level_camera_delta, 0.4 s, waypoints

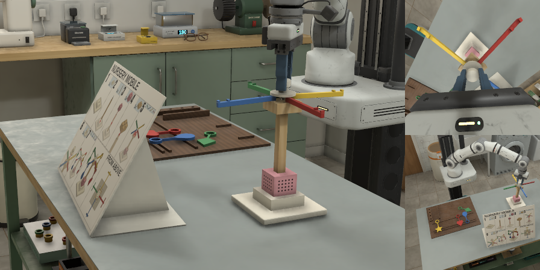R 167 265 1334, 0 100 -1, -35 0 -94, 28. Base. Camera 1338, 0 27 96, 100 -1 0

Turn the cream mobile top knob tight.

R500500500500600500490 B501500500
